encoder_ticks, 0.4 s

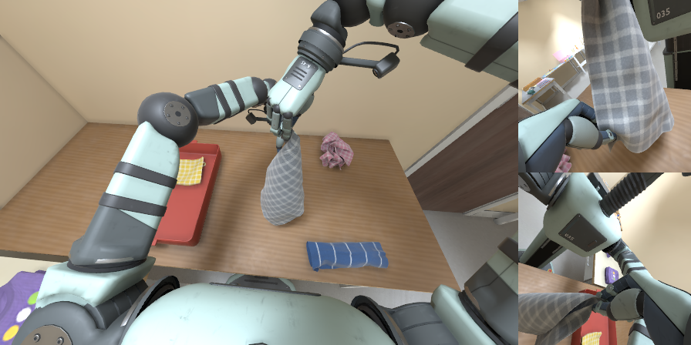R joints 148 22 55 89 1 -83 -100, 375 -18 416, 9 12 -99, -79 61 0, 0, tips 14 36 105, 22 40 105, 6 40 105, -8 36 47. L joints 114 -3 46 55 11 -83 -91, 483 -37 207, -29 14 -95, 44 90 -1, 0, tips 12 -35 105, 22 -40 105, 4 -40 106, -8 -36 47. Torso joints 716. Base. Head 5 55. Camera 127 6 638, 57 5 -82, 9 -100 0
3735,2294,2679,3063,2061,1100,916,0,14,36,105,22,40,105,6,40,105,-8,36,47,3341,2017,2568,2669,2177,1107,1016,0,12,-35,105,22,-40,105,4,-40,106,-8,-36,47,716,0,0,2048,2105,2674

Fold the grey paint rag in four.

3761,2354,2676,3166,2118,1200,977,0,15,58,95,16,30,100,4,32,100,-8,36,47,3373,2050,2589,2700,2194,1201,1044,0,15,-57,95,17,-31,101,4,-29,100,-8,-36,47,716,0,0,2048,2105,2674
